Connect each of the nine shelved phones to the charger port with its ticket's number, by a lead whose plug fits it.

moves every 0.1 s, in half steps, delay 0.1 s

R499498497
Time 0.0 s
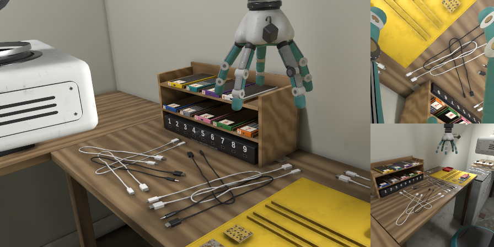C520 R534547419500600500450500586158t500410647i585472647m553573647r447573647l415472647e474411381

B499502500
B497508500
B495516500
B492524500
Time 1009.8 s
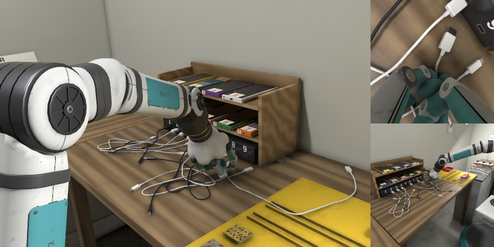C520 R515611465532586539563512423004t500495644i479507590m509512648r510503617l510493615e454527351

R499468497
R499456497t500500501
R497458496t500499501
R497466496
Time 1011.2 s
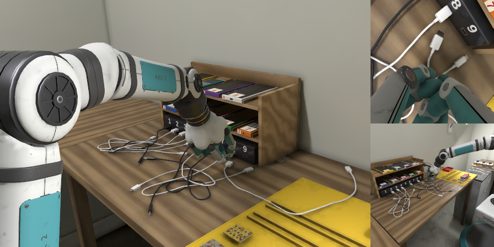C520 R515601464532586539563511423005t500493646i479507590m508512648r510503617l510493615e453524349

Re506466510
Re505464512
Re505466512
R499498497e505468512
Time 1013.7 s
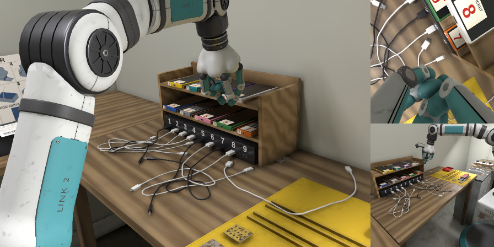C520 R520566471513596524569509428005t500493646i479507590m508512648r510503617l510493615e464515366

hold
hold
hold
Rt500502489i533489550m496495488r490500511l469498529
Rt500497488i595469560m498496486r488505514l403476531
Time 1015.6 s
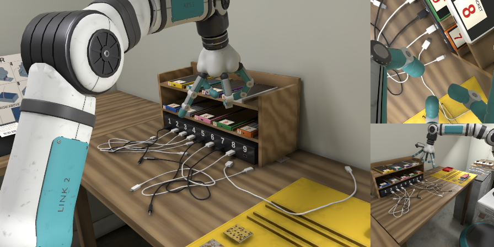C520 R520565471512596524569509428040t500472633i612464630m516523632r483523632l387463629e464515366

Ri483505513r502498504l520506515
Ri481506514r498503505l520506514
Ri479507513r497504505l522507513
Ri478507511r497504505l523507510
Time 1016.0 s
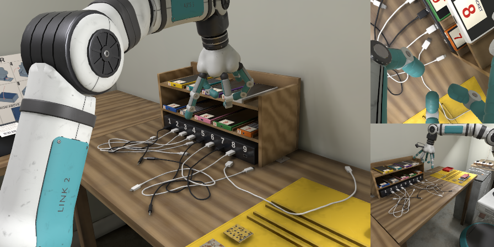C520 R520565471512596524569509428039t500472633i595469643m516523632r485521639l408470644e464515366

Ri477508509r497504505l523508509
Ri476508507r497504505l524508507
Ri476508505r497504504l524508504
Ri476508503l520506502
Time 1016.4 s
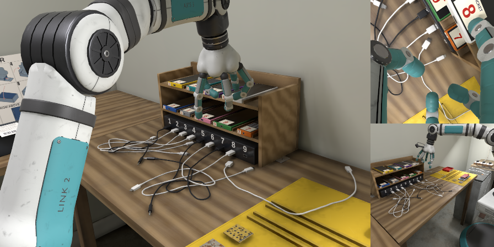C520 R520565471512596524569509428043t500472633i570477652m516523632r481526645l432478653e464515366

Ri476508501l515505500
Ri476508499l511504499
Ri476508497l509503498
Ri477507495l508503498
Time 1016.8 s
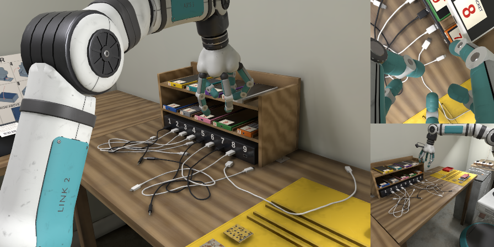C520 R520565471512596524569509428044t500472633i538488653m516523632r480527646l453485653e464515366

Ri477507493l507502497
Ri478507491l507502497
Ri479507489l507502497
Ri480507488l507502496
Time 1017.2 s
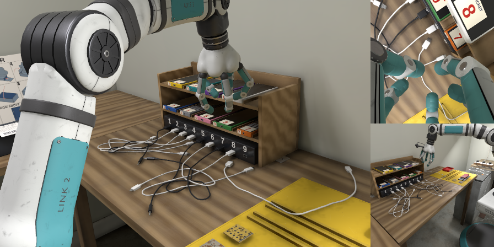C520 R520565471512596524569509428044t500472633i511496643m516523632r480527646l462487650e464515366

Ri482506486
Ri483506485
Ri484505484
Ri486505482
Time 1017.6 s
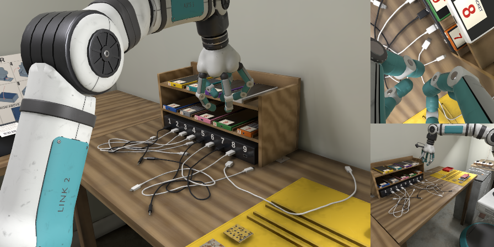C520 R520565471512596524569509428044t500472633i490503626m516523632r480527646l467489647e464515366

Ri489503484
Ri493502487
Ri497501489
Ri499501491
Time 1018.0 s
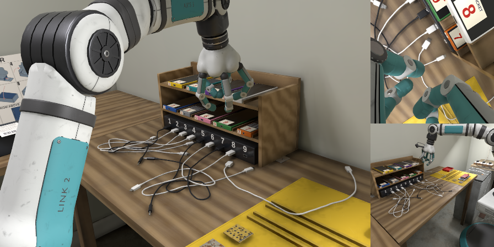C520 R520565471512596524569509428044t500472633i479507609m516523632r480527646l467489647e464515366

Ri500500492
Ri500500492
Ri500500492
Ri501500492
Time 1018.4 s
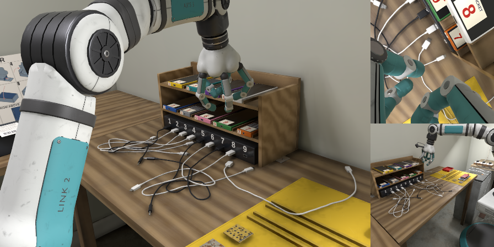C520 R520565471512596524569509428044t500472633i479507599m516523632r480527646l467489647e464515366

hold
hold
hold
Rr507491500l510503500
Rr506492501l510503502
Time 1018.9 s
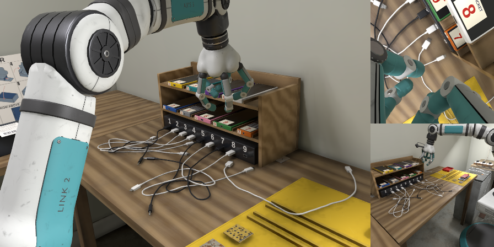C520 R520565471512596524569509428044t500472633i480507593m516523632r480527646l467489647e464515366

Rr512483490l520507491
Rr512483489l520507490
Rr512483488l520507489
Rr511485486l518506487
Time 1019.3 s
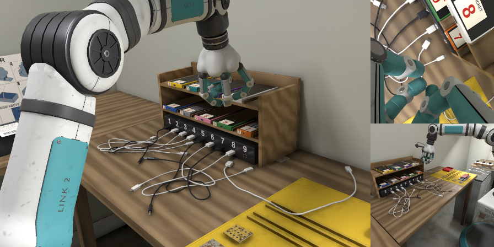C520 R520565471512596524569509428029t500472633i480507593m516523632r493510638l488496640e464515366

Rr510486485l517506486
Rr507485485l516508485
Rr505485484l514509484
Rr503484484l513510484
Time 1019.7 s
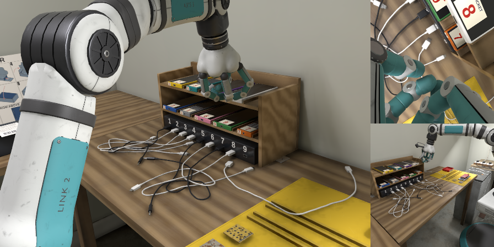C520 R520565471512596524569509428026t500472633i480507593m516523632r507504629l502494631e464515366

Rr502484483l512511484
Rr500484483l511512483
R499500497r499484483l510513483
R499516497503500499500r499484483l509513483
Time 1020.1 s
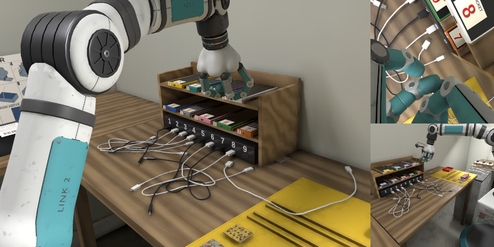C520 R520565471512596524569509428030t500472633i480507593m516523632r512502622l508493624e464515366

R499538497505500498500r498484483l509513483
R500560496510500499500r498484483l509513483
R500576496514500496500r497484483l508513483
R500586496514502496500r497484483l508513483
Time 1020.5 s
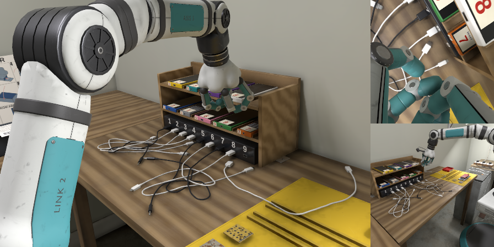C520 R520576471513595529569512429031t500472633i480507593m517523632r514501618l510492620e463514364

R497586496514502496500r497484483
R497586496514500496500l507514483
R499584497513500498500r497485483
R500568496510500499500l507514483
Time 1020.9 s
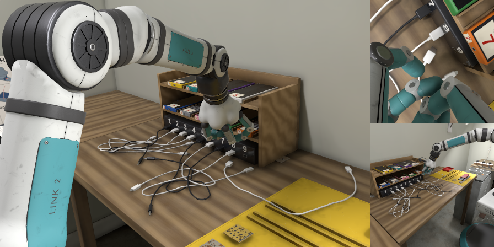C520 R520598471516591539569518430031t500472633i480507592m517523632r514501617l510492618e462512361

R500546496508500498500
R497522496r497485483
Rl507514483
hold
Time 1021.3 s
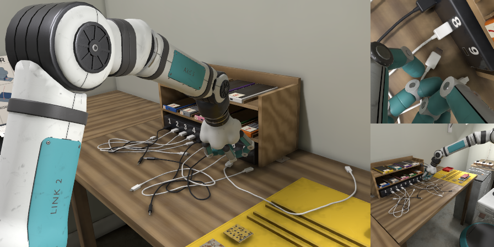C520 R520605471517589543569520431031t500472633i480507592m517523632r515501616l510492617e462512361

hold
Rr497488488l505511487
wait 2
Rm496494502
Rr497488488
Rm492490492
Rm492489491
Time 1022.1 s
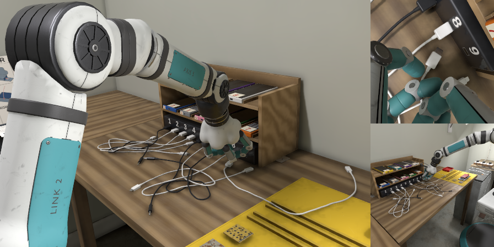C520 R520605471517589542569520431026t500472633i480507591m512517633r514501615l510492617e462512361

Rm492490491
Rm493490490r497488488
Rm493491490
Rm493491490r497488488
Rm492491490r497488488
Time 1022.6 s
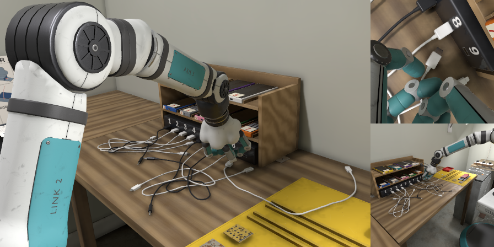C520 R520605471517589542569520431022t500472633i479507590m509511629r514501615l510491616e462512361

hold
Rm492491490
Rr497488488
R500500500m496496496r499495495l503505495
R503508504
R505520507
R506530510m496496496l502505495
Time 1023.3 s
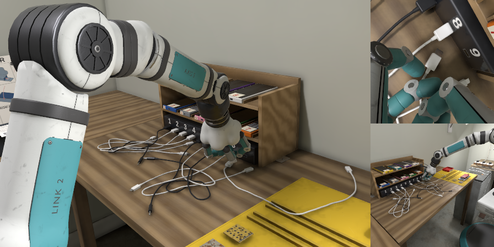C520 R520607472517589542569520431021t500472633i479507590m509510630r514501615l509491616e463513363

R507534513502502501500
R505530512
R503520506
R500512500
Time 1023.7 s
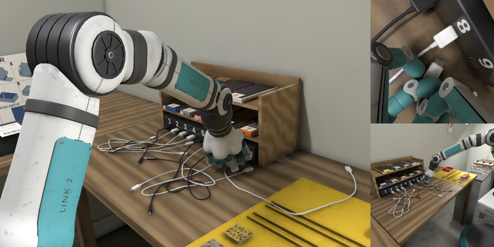C520 R522614475517589543568521430021t500472633i479507590m508510630r514501615l509491616e466516367

R501504498
R499500497
hold
hold
hold
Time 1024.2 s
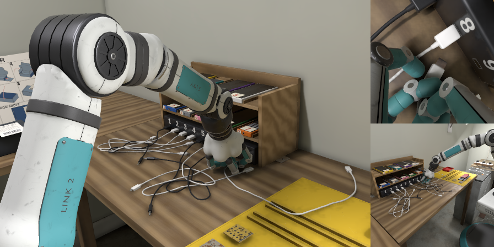C520 R522615475517589543568521430020t500472633i479507590m508510630r514501615l509491616e466516367

Rt500503503
hold
Rt500506500
Rt500510496
R501500498t500510496
Rt500509495
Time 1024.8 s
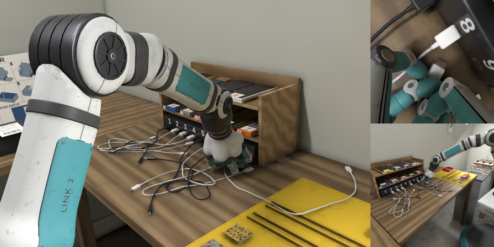C520 R522615475517589543568521430016t500479633i479507590m508510630r514501615l509491616e466516367

Rt500509495
Rt500509495
Rt500509495m496496496
Rt500509495
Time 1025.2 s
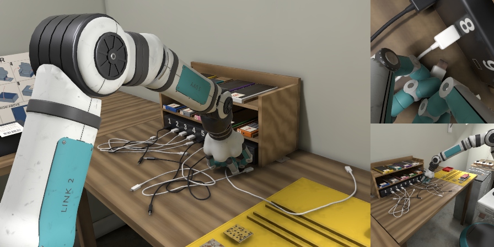C520 R522615475517589543568521430014t500484633i479507590m508512631r514501615l509491616e466516367

Rt500509495
hold
Rt500509494
Rt500509494m497494495
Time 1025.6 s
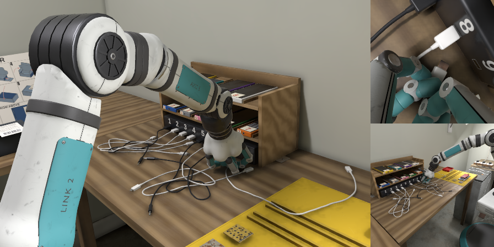C520 R522615475517589543568521430014t500485633i479507590m508513631r514501615l509491616e466516367

R499502497
R499504497
hold
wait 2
R499494497
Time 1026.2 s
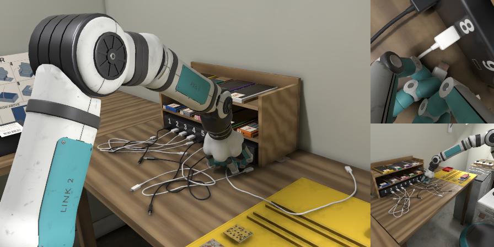C520 R522615475517589543568521430014t500486633i479507590m509514631r514501615l509491616e466516367

R500484496
R501474498
R499472497
R499482497
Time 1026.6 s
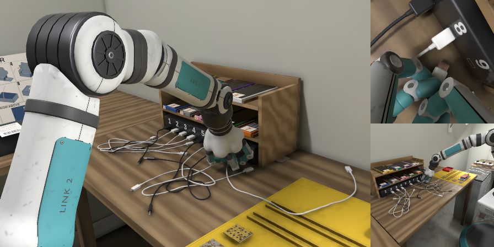C520 R522611475517589543568521430014t500486633i479507590m508514631r514501615l509491616e465516366

R499492497
hold
hold
R491496483498504499500
R483492470498512499500
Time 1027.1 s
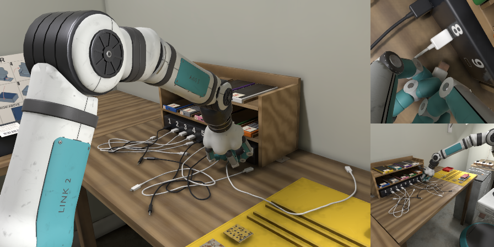C520 R522610474517589543568521430013t500487633i479507590m508515632r514501615l509491616e464515365

R472488452499518497500
R468488439499522497500
R467490431498522499500
R470496431498522499500
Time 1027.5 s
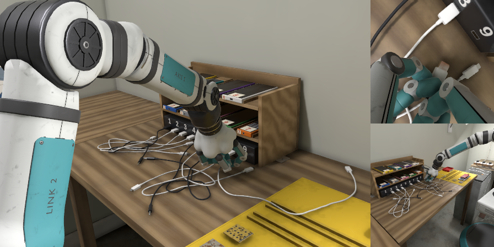C520 R517608465523589539559519422014t500486633i479507590m508515631r514501615l509491616e459511358

R475498434500522500500
R485498444500520500500
R509500475498514499500
R531500510497510501500
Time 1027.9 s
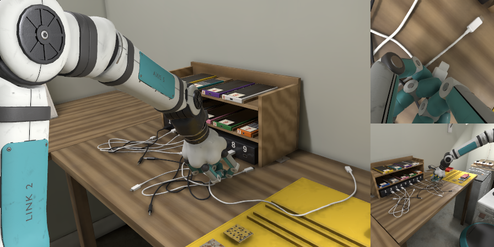C520 R512608450530589535545519413014t500486633i479507590m508515632r514501615l509491616e453507348

R548502533499508502500
R555502542500506500500
R545500534500504500500
R531498522500504500500
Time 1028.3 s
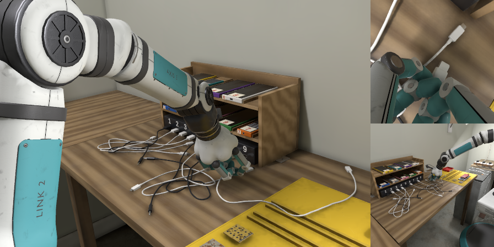C520 R522609458531589532540518410013t500487633i479507590m508515632r514501615l509491616e459510357

R516496511
R505498503
hold
R499498497501500498500
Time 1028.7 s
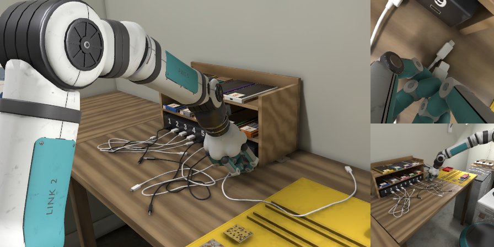C520 R526609460532589532539518410013t500487633i479507590m508515632r514501615l509491616e461511359

hold
hold
R506500506502498501500
R516502513502494501500
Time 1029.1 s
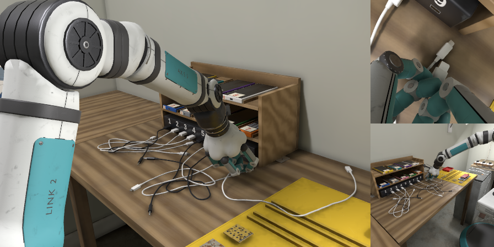C520 R526609461532589532539518410013t500487633i479507590m508515632r514501615l509491616e461511359

R525504521501492498500
R528504525501494498500
R520508518500496500500
R510510508
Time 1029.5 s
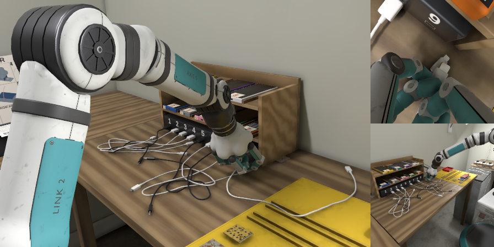C520 R531611466531589534543519412014t500487633i479507590m508515632r514501615l509491616e465514364

R502508501503498499500
R499504497
hold
hold
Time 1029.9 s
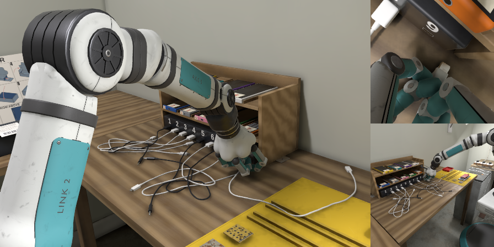C520 R532612467531589535544519412013t500487633i479507590m508515632r514501615l509491616e465515365

hold
Rt500504497i500500502m498495497r500498499l501502499
R499498497
hold
Rr500498499
hold
Rt500502498m499497498
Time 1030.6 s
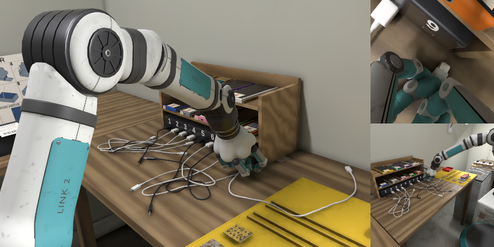C520 R532613466531589535544519412014t500487633i479507591m509515632r514502616l509491617e465515364

hold
hold
Rt500499500m500501500
Rm501500500l501502499
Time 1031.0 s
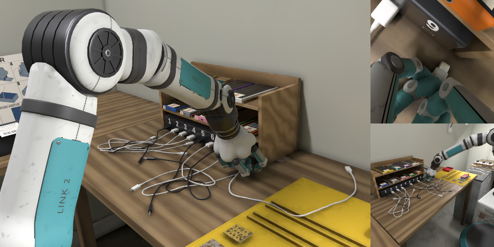C520 R532613466531589535544519412014t500486633i479507591m509515632r514502616l509491617e465515364

Rt500499500m502501501
Rt500499500
Rm502501501l501502499
Rt500499500
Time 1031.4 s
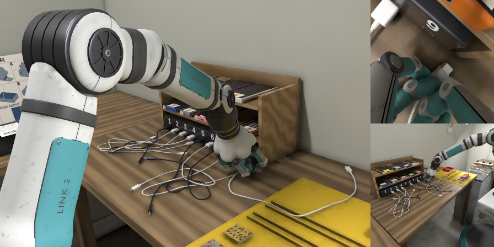C520 R532613466531589535544519412016t500485633i479507591m511516633r514502616l509491618e465515364

Rt500499500
Rm501501501
Rt500499500m501501501
Rt500499500m501501501
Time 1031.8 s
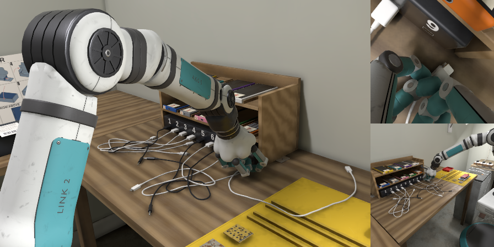C520 R532613466531589535544519412018t500484634i479507591m512517634r514502616l509491618e465515364

Rm501501501
Rt500499500m501501501
Rt500486504i501499502m505506506r497486485l506513485
R499490497t500478506r497485484l507514484
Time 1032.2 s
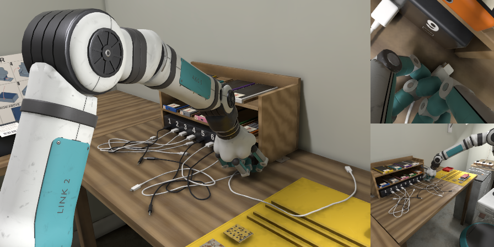C520 R532613466531589535544519412020t500482634i479507591m513518635r514502616l509491618e465515364

R497482496m504506506r497485484l507514483
R493476492499502497500m504506505r497485483
R487474486498502495500m504505505
R479478479499502490500m504505505
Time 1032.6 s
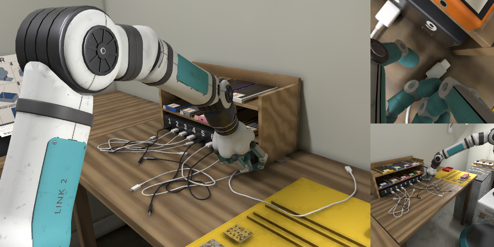C520 R530608465533588534544518412041t500461640i479507590m519526643r514501615l509492616e463513362

R474484476501502487500i501500503
R476490477501500487500t500499501
R482492483500500491500
R490494490t500499501
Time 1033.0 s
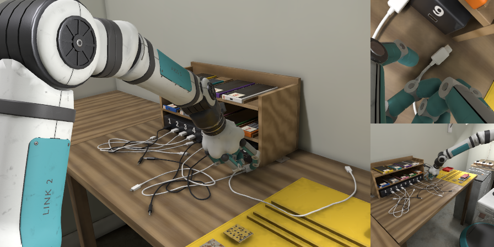C520 R526606461540585534545514412044t500461640i479507590m522529647r514501615l509492616e458510357

Rt500499501
Rt500499501
Rt500499501
Rt500492502m493491500
Rt500514500m493491501
Rt500522501m493491501
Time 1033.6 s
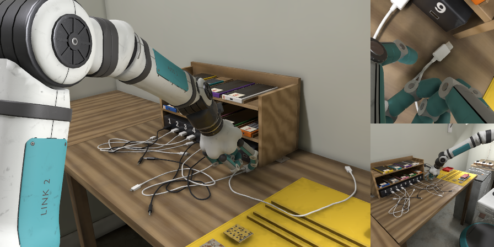C520 R525606460541585534545514412044t500456643i479507590m519526647r514501615l509492616e458510356

Rm494492499
Rt500510501
Rt500501502
hold
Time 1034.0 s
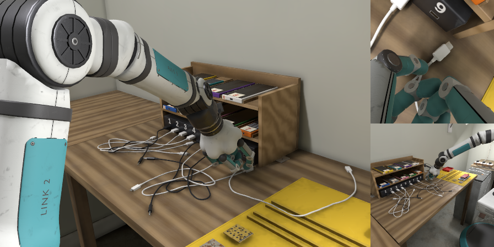C520 R525606460541585534545514412022t500479644i479507590m513518647r514501615l509492616e458510356

Rt500498502
hold
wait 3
Re498508499
hold
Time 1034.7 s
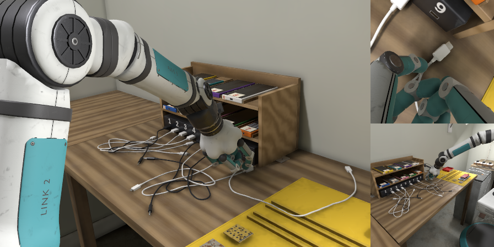C520 R525606461541585534545514412023t500477646i479507590m512516647r514501615l509492616e458510356

Re496516495
Re495520493
Re495524493
Re495526493
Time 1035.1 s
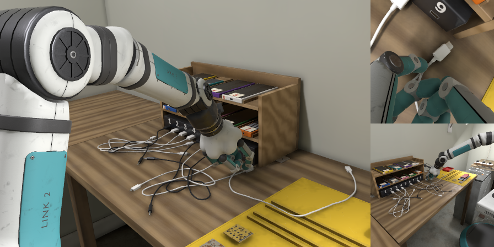C520 R525606461541585534545514412023t500477646i479507590m512516647r514501615l509492616e457513355

R499496497e495528493
Re493532492
Re493534492
Re495536493
